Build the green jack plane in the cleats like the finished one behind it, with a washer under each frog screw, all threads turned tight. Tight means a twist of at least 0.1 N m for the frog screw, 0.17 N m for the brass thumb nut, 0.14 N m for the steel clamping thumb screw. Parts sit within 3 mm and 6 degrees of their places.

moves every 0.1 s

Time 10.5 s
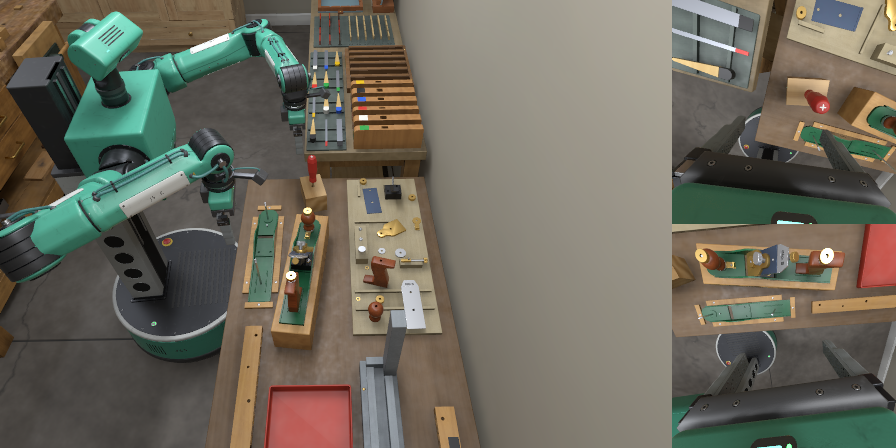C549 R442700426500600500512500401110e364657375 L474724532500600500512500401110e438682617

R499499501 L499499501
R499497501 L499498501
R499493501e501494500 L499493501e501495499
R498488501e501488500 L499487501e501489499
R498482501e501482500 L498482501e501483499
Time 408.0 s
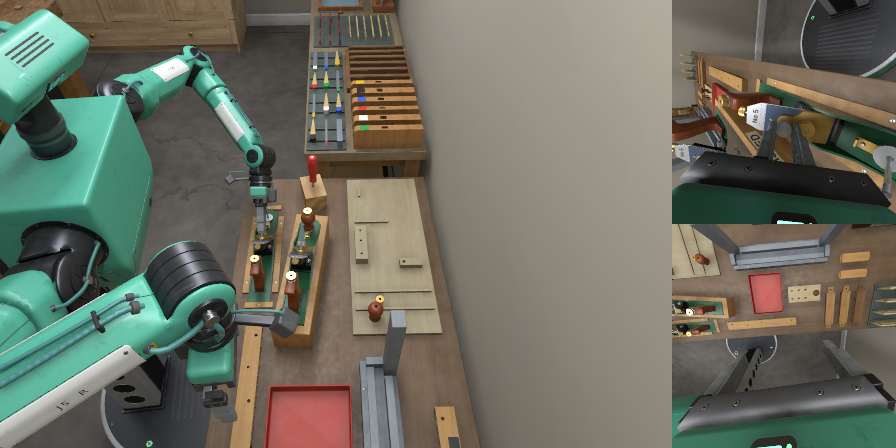C549 R467651315500600500512500401110e390608264 L448756466500571429505571571021e392682570

hold
hold
hold
L499499500500483516510
L499499500500466533508e503496500
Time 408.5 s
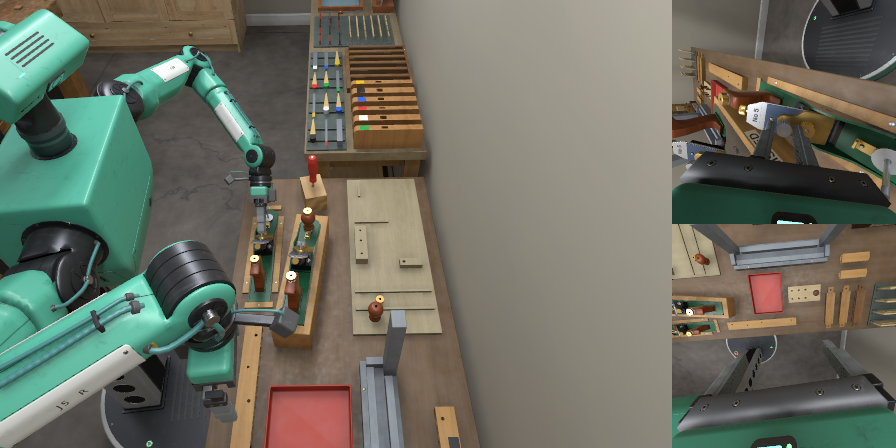C549 R467651315500600500512500401110e390608264 L448756466501571429486570570030e391682570

L499499501499461539500
L499499501499460540500
L499499501500460540500
L499498501500460540500e504496500
L499499501499461540500
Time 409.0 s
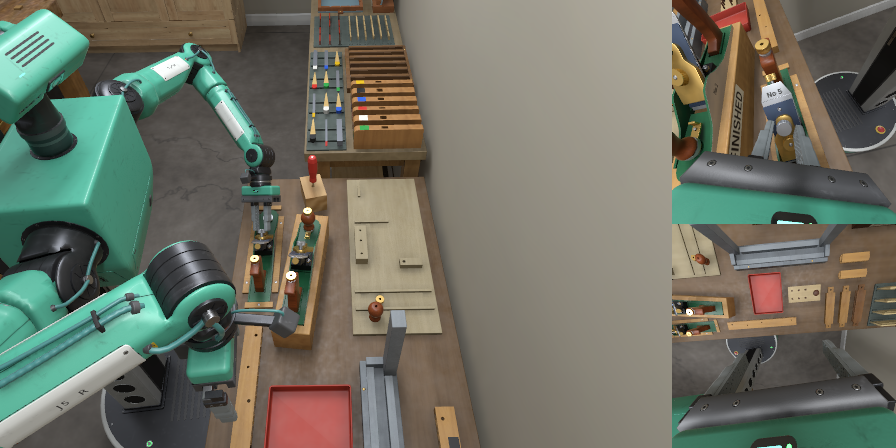C549 R467651315500600500512500401110e390608263 L448756467501571429407526525029e392680571

L499499500499460540500
L499499500500460540500
L498499500500461540500
L498500500499461540500e505495500
L499500500499460540500
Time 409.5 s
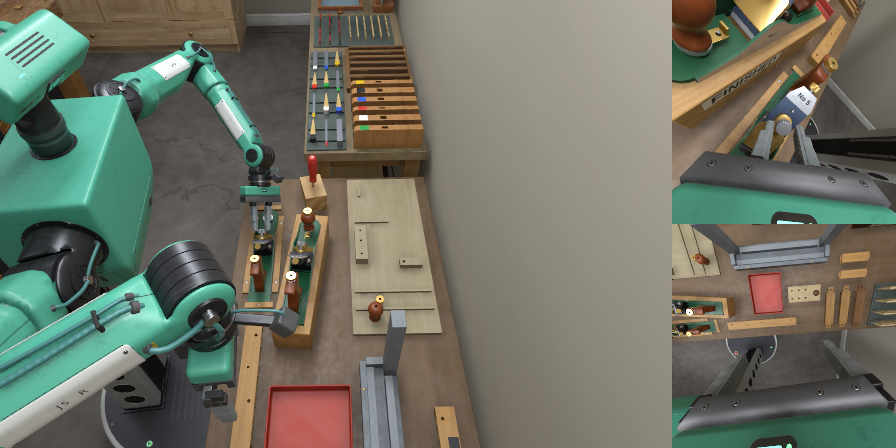C549 R467651315500600500512500401110e389608264 L448756467501570429423455454029e393678571

L500499500500460540500
L499499500500461540500
L499499500499460540500
L499499500499460540500
L498499500500460540500
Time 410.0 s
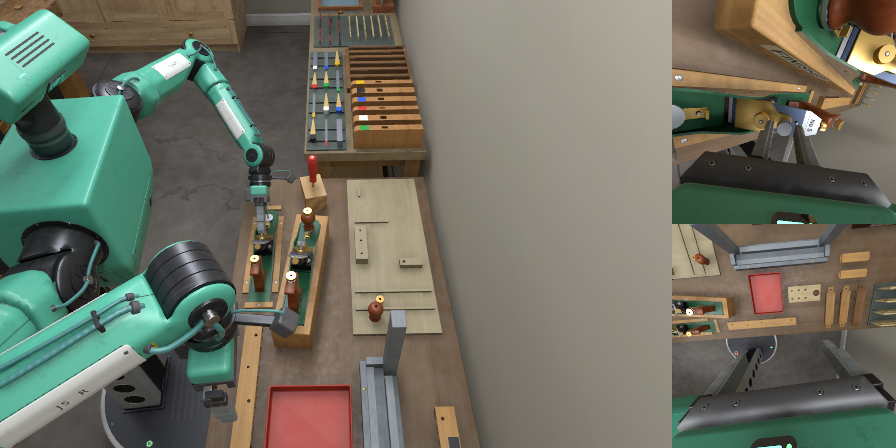C549 R467651315500600500512500401110e389608264 L448756467501571429517430431029e394677571

L499499499500460541500e506495500
L500499499499460540500
L500499500499460540500
L499500500499460540500
L499499500500460540500
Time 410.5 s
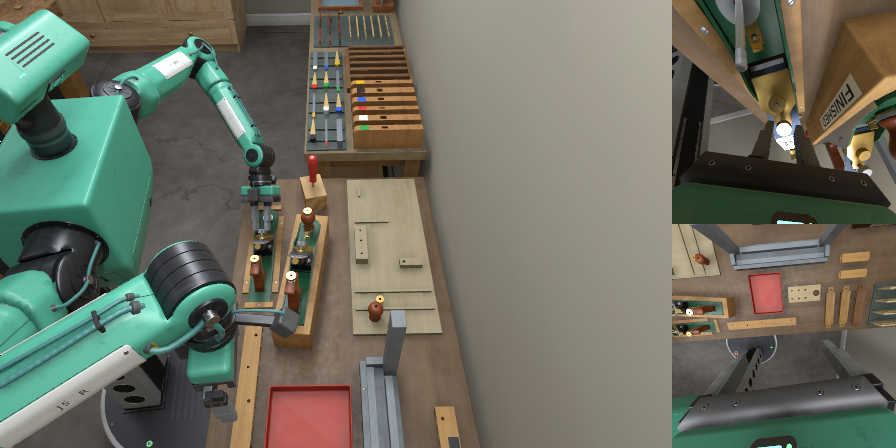C549 R467651315500600500512500401110e389608264 L448756467501571429595476478029e396675571

L499499500500461540500e506494500
L499499500499461540500
L500500499499460540500
L499501499500463537500
L499500499500477523500
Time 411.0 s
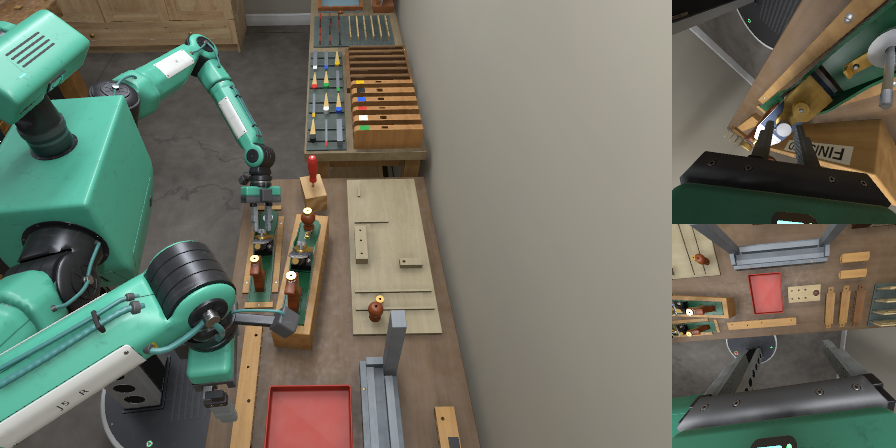C549 R467651315500600500512500401110e389608264 L448756467501571429579543544029e398673571

L499500499
L499500500500499501500
hold
L499499500
hold
L499499500500503497471
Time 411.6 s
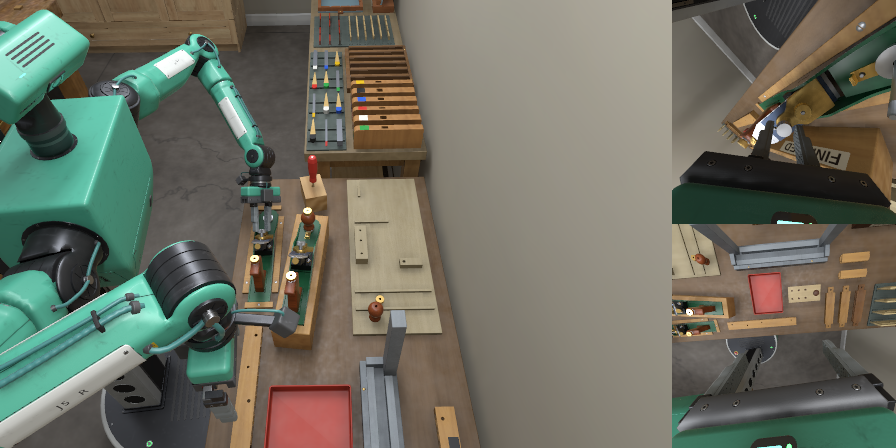C549 R467651315500600500512500401110e389608264 L448756466501571429577545546029e398673571

L499499500500517483500
L498500500500531468500e499503499
L498500500500538461500
L499500500501539460500
L498500500501540460500
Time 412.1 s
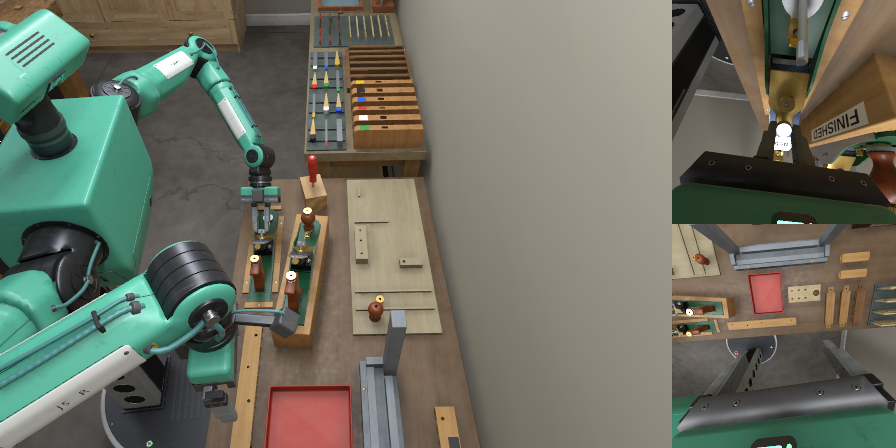C549 R467651315500600500512500401110e389608263 L448756466501571429599488489021e397674571

L498500500501540460500
L498500500500539460500e499502500
L499500500500539460500
L499500500500540460500
L499500500500539460500
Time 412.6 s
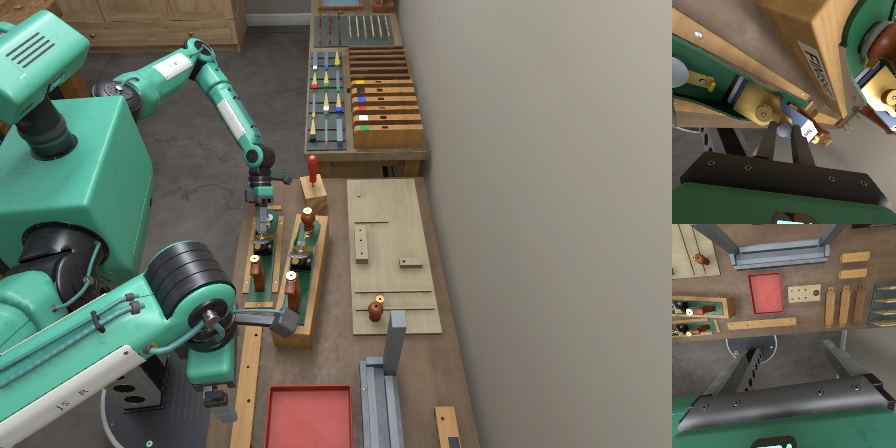C549 R467651315500600500512500401110e389608264 L448756466501571429534433434021e396676571

L499500500500540459500
L499500500500540460500
L499500500501540460500e500501500
L499500500500540459500
L499500500500540460500
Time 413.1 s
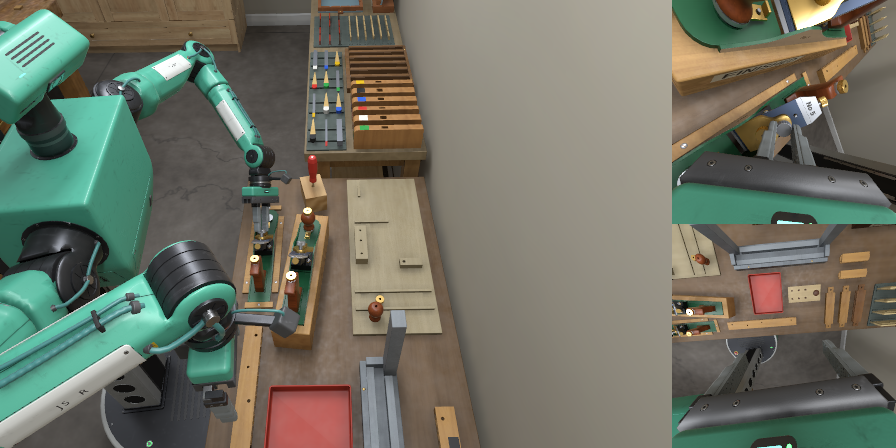C549 R467651315500600500512500401110e389608264 L448756466501570429435447446021e394678571

L499500500501539460500
L499500500501539460500
L499500500500540460500e500501500
L499499500500497503500
hold
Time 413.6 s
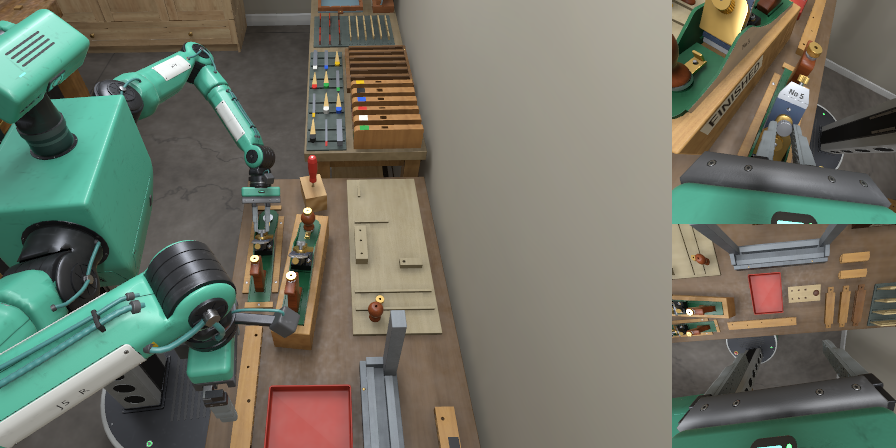C549 R467651315500600500512500401110e390608263 L448756467501571429406477475021e394679571

hold
hold
hold
L499499500500505495500
L499499500500510489500
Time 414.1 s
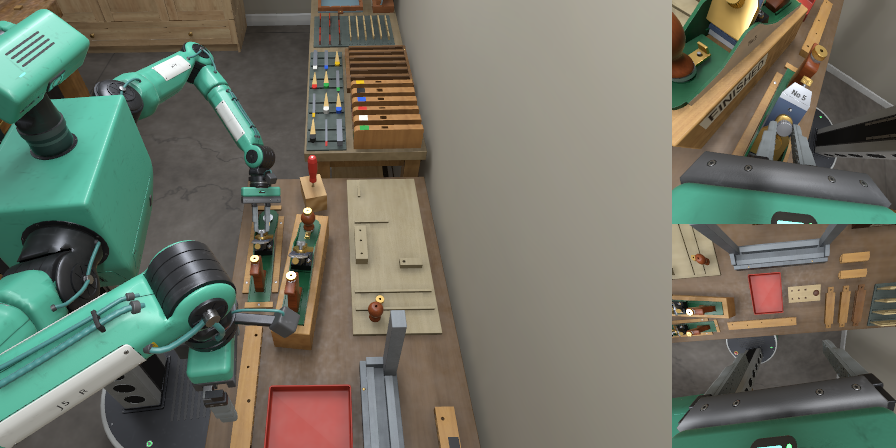C549 R467651315500600500512500401110e389608263 L448756467501571429405479478021e394679571

L499499500500513486500
L499499500500513487500
L499499500500508492500
hold
hold
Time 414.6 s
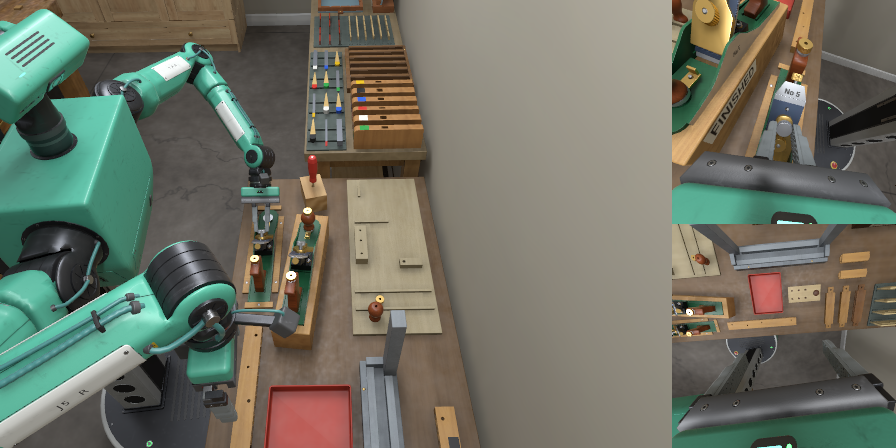C549 R467651315500600500512500401110e389608263 L448756467501571429401493492021e393679571

L499499500500501499510
L499499500500501499509
hold
L499499500500500500500
L500498501
L501491507
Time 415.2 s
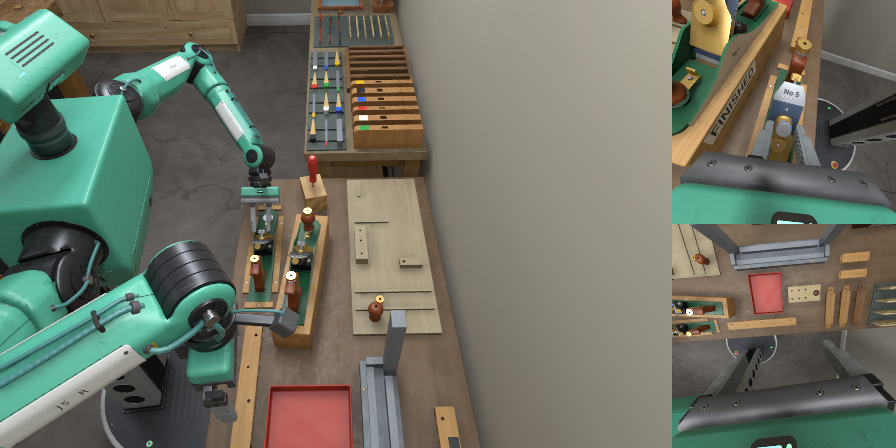C549 R467651315500600500512500401110e390608263 L448756467501571429401494492030e393679571

L504481510501500500500
L515473498505500500500
L528468482508501500500
L536466472510501499500
L537465469511501499522
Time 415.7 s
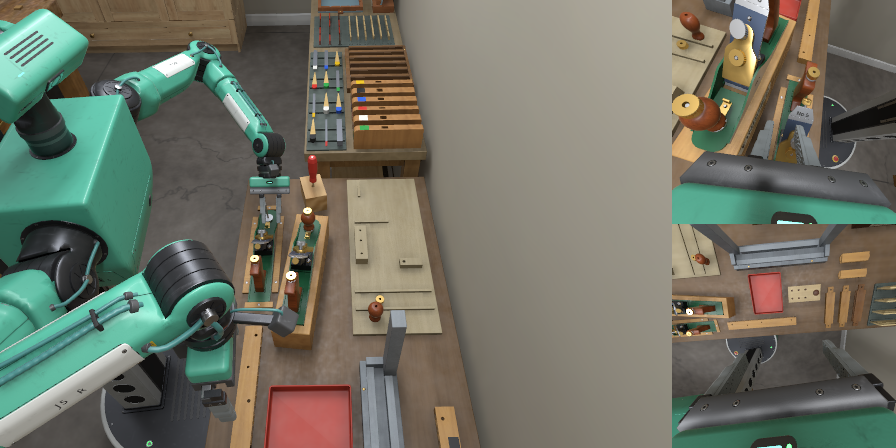C549 R467651315500600500512500401110e390608264 L459742462501578437400495493030e404677568

L536465470510501499500
L536464471510501499500
L537464470510501500500e559484468
L536466470510501500500
L538472469511501499500
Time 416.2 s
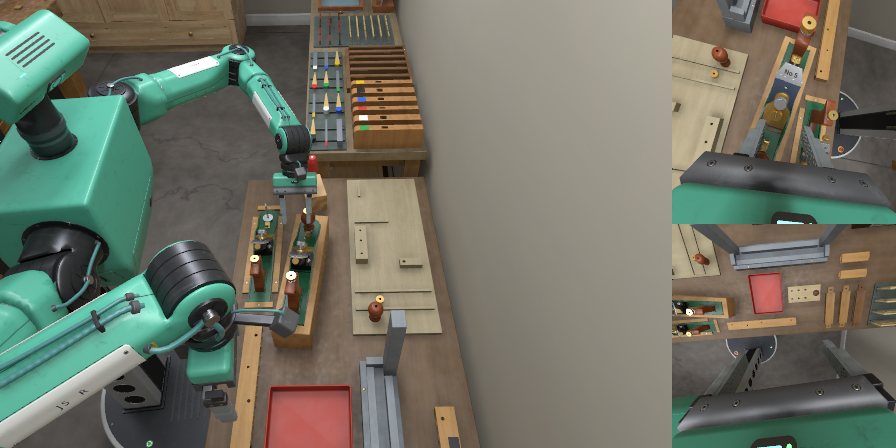C549 R467651315500600500512500401110e389608264 L479723446500588453400497494052e434671552

L540482468511501499500
L541499467511501499500
L540516468511501499500
L538528470511501499500
L537534471510501499500e530505445
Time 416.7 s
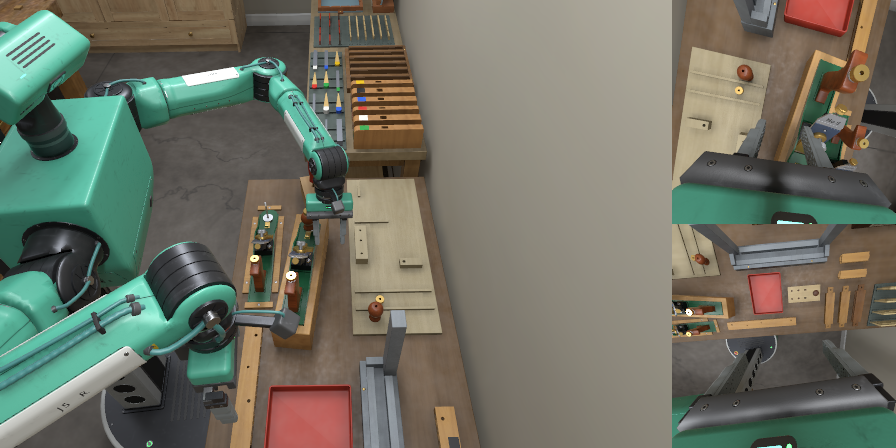C549 R467651314500600500512500401110e389608263 L502725428500596473400498495052e458668525

L536536471510501499500
L537536471510501499500
L537536471510501500500
L536536472510501499500
L532532475509501499500
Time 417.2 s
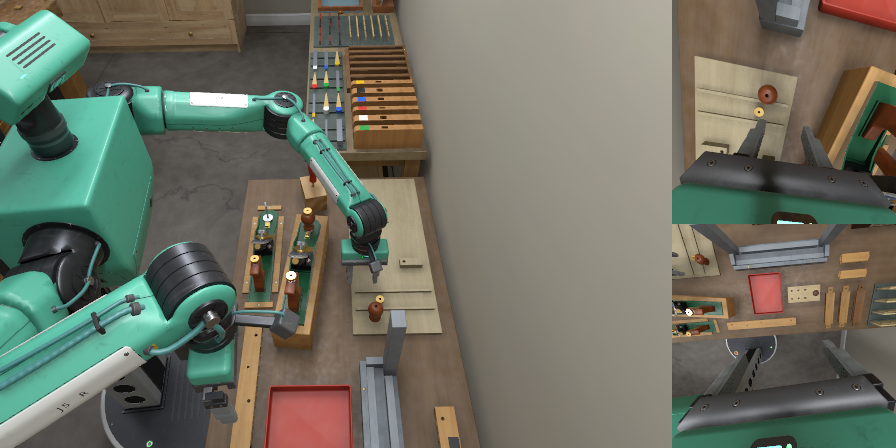C549 R467651314500600500512500401110e389608264 L522744411499600492400499497052e469673491

L526528480508501499500
L515522489
L506517497
L501510502500500499500
hold
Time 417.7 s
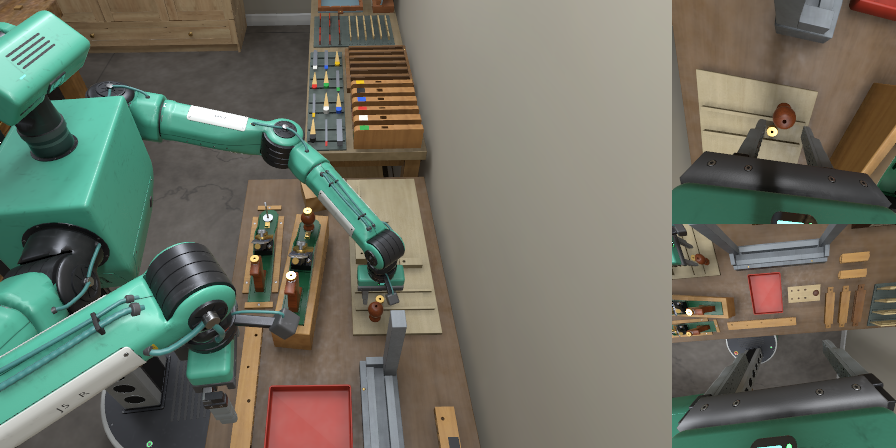C549 R467651315500600500512500401110e389608264 L530755405499600500400499498052e469678473

L499500501
hold
hold
hold
hold
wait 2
